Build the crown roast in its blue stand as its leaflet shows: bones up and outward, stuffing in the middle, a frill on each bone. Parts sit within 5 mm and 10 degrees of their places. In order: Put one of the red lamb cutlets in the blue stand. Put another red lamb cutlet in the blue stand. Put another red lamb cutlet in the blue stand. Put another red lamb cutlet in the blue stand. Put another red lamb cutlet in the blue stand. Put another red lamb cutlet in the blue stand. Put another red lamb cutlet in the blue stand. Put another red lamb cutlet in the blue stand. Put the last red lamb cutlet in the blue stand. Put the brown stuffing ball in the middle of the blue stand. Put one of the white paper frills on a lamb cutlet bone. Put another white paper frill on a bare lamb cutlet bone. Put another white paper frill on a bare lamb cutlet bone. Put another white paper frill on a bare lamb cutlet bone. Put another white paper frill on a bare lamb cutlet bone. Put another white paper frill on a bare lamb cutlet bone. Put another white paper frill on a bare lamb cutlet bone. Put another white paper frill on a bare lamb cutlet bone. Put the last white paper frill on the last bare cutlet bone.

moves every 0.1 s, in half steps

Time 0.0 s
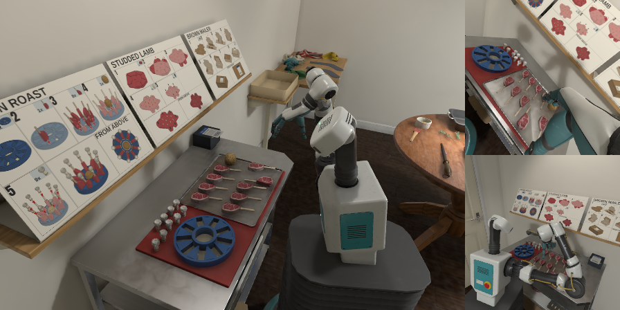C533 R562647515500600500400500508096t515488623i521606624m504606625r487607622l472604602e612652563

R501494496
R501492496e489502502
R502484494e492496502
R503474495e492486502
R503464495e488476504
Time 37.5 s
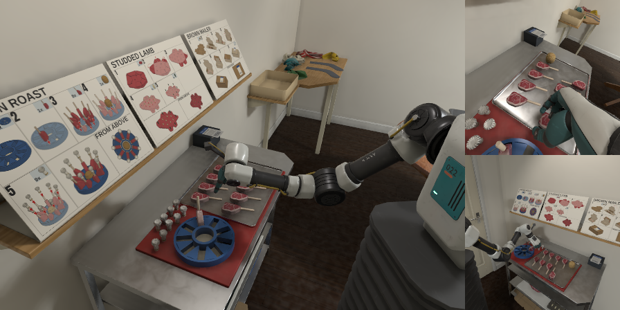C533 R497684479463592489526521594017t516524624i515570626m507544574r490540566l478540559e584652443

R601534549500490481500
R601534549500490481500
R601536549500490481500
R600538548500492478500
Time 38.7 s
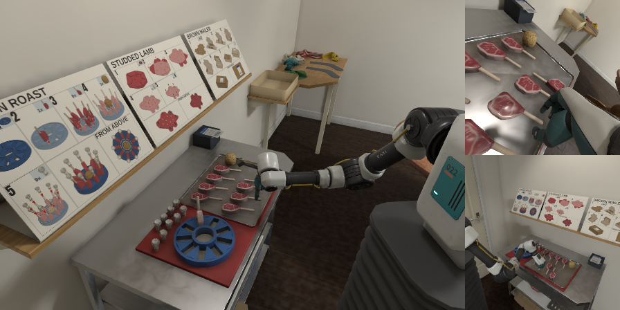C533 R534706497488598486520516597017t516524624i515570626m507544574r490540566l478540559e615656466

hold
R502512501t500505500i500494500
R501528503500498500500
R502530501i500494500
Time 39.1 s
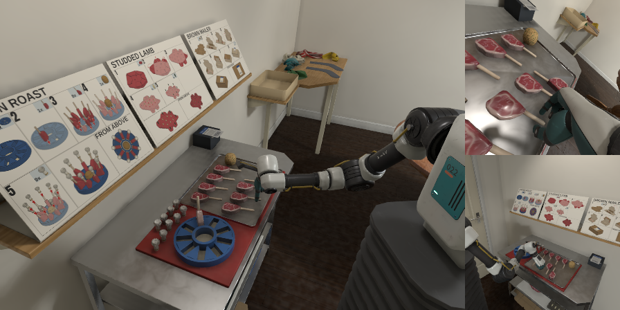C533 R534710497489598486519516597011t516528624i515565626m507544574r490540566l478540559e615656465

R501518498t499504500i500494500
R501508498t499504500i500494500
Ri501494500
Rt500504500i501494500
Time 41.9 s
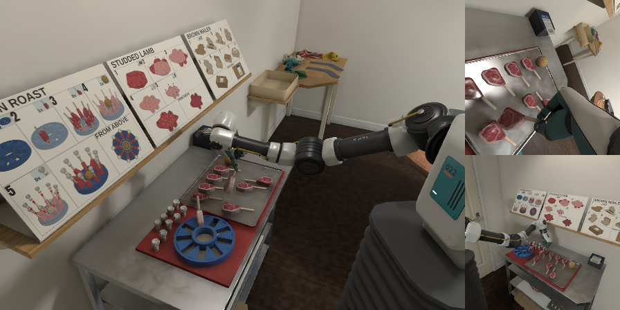C533 R511674499531591473507526596000t515534625i517553626m507544566r490541559l478541553e569632456

R492490442495432475500
R493492441498430482500
R491492437498428489500
R489494436499428494500
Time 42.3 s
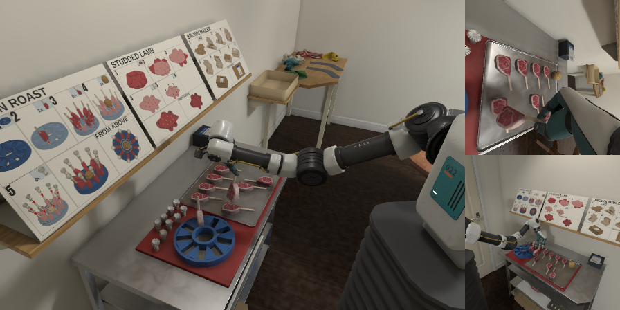C533 R509673488550586493463529588000t515534625i517553626m507544566r490541559l478541553e569637448

R489494436500426500500
R491496437500428500500
R492496435500428500500
R492496435500426500500
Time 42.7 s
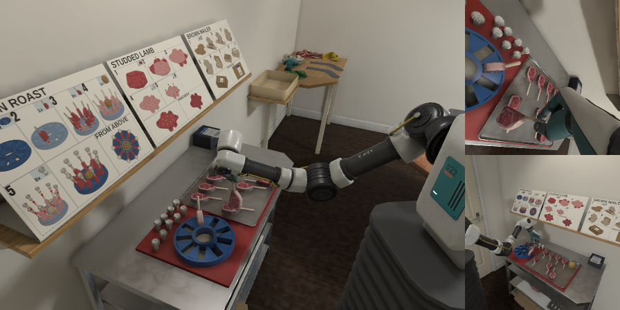C533 R506673476547586519424529558000t515534625i517553626m507544566r490541559l478541553e576646441

R494494436499428502500
R494494436497428501500
R494496436498428499500
R495496437498426499500
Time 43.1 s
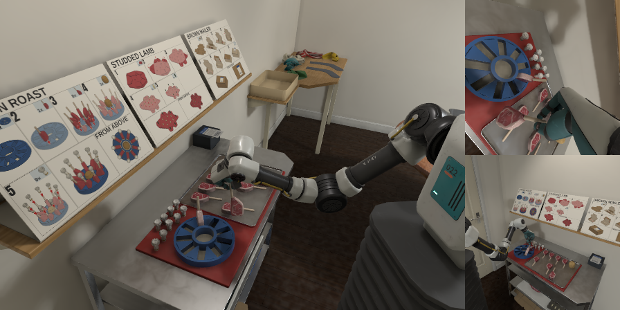C533 R504672464531586540405529512000t515534625i517553626m507544566r490541559l478541553e583653436

R497496438500428500500
R497496438500428500500
R497496438500428500500
R496494440497426501500
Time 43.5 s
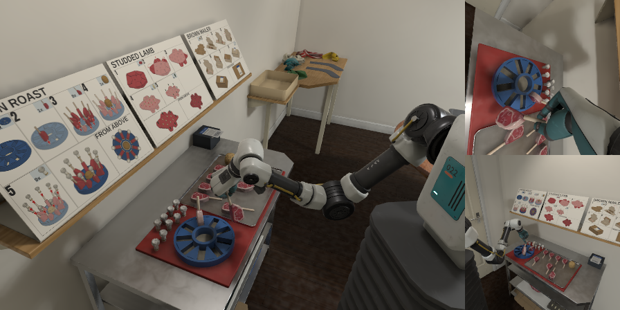C533 R502672452507586551412529463000t515534625i517553626m507544566r490541559l478541553e587657432

R496496440498428499500
R496496440500426500500
R498496441500426500500
R498496441498426499500
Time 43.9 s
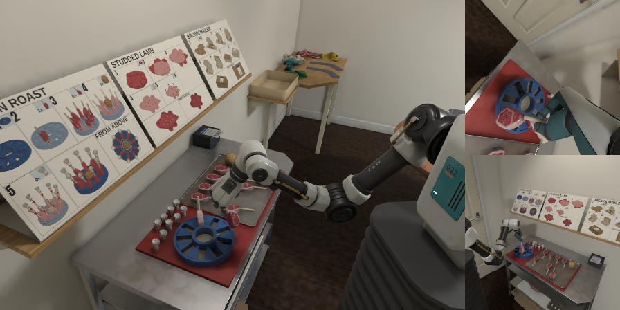C533 R500672440481586548443530424000t515534625i517553626m507544566r490541559l478541553e589658431

R498496444498428499500
R497496443498428499500
R496496445500428500500
R496496445500428500500
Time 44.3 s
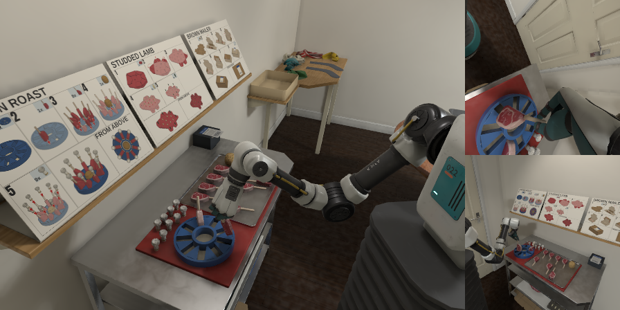C533 R497672428460586532488530405000t515534625i517553626m507544566r490541559l478541553e587657430

R497496450498434499500
R497496460498446499500
R500496471499460502500
R502496482499476502500
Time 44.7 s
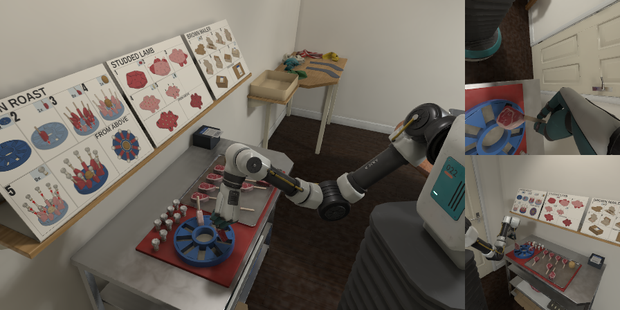C533 R496672420451586515522529407000t515534625i517553626m507544566r490541559l478541553e582654429

R503496492500488500500
hold
R503496499500500500500
hold
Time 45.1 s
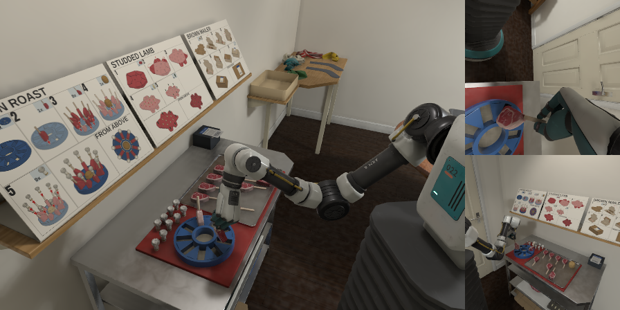C533 R496672419451586514525529408000t515534625i517553626m507544566r490541559l478541553e582654429

hold
R507508497495494516500
R511518498488488533500
R516528501487486542500
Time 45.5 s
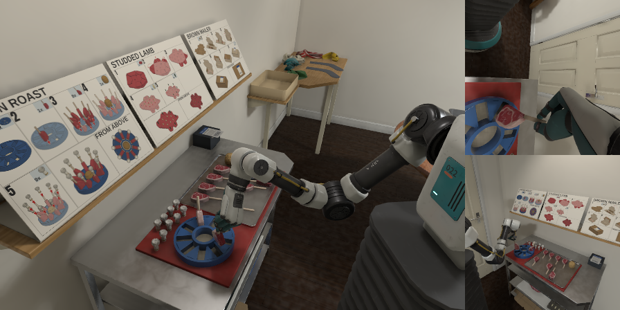C533 R497674419442581509525528407000t515534625i517553626m507544566r490541559l478541553e588657432

R514528500486486543500
R513532499487486539500
R509530497489488531500
R505520496494494517500
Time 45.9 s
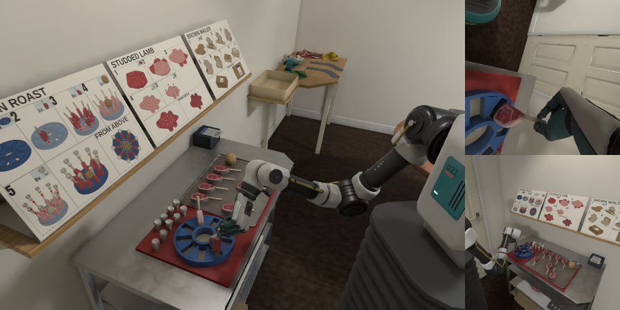C533 R498681419421561495527527407000t516534625i517553626m507544566r490541559l478541553e603662442

R502506497497498508500
hold
hold
hold
